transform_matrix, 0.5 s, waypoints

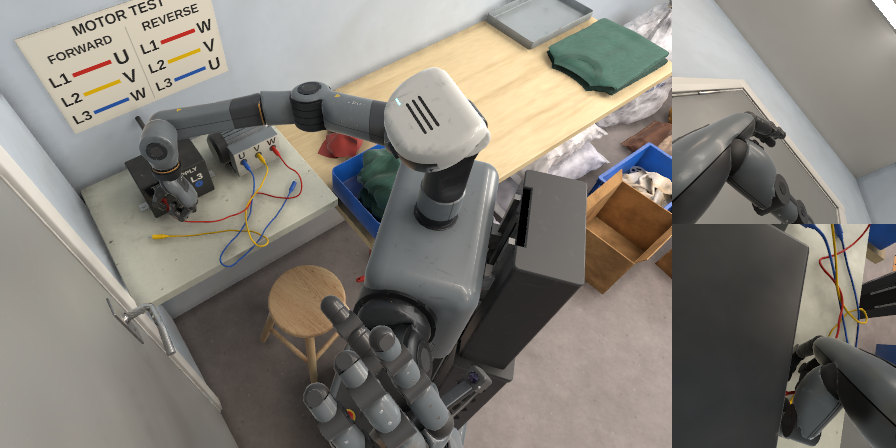R 678 -69 44, 51 40 -76, -76 -20 -62, 9, tips 17 28 108, 25 64 109, 6 44 74, -13 40 66. L 92 333 683, 72 -38 58, 36 -52 -78, 96, tips 17 13 122, 29 -106 123, 6 -107 125, -18 -107 121. Base. Camera 61 448 986, 18 -53 -83, -95 -31 -1
right matrix: 0.397 -0.762 0.511 0.678 -0.896 -0.200 0.397 -0.069 -0.200 -0.615 -0.762 0.044; gripper: 0.009; thumb: 0.017 0.028 0.108; index: 0.025 0.064 0.109; middle: 0.006 0.044 0.074; ring: -0.013 0.040 0.066
left matrix: -0.595 0.360 0.719 0.092 -0.769 -0.515 -0.378 0.333 0.234 -0.778 0.583 0.683; gripper: 0.096; thumb: 0.017 0.013 0.122; index: 0.029 -0.106 0.123; middle: 0.006 -0.107 0.125; ring: -0.018 -0.107 0.121
base: 0.000 0.000 0.000

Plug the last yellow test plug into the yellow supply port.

right matrix: 0.397 -0.762 0.512 0.674 -0.896 -0.200 0.397 -0.069 -0.200 -0.616 -0.762 0.049; gripper: 0.008; thumb: 0.017 0.029 0.108
left matrix: -0.594 0.359 0.720 0.092 -0.770 -0.514 -0.379 0.334 0.234 -0.779 0.582 0.682; index: 0.029 -0.106 0.124
